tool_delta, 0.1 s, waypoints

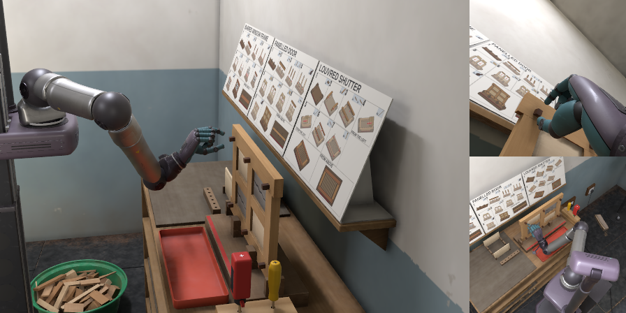R -31 560 1648, 97 2 22, 2 -100 1, 15, tips 15 26 124, 16 67 125, 6 44 75, -10 40 67, -22 39 60. Camera 1653, 1 35 94, 100 -3 0

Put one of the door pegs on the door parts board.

R498501523501500500496t500503500i500497499m500500499r500500499l500500500
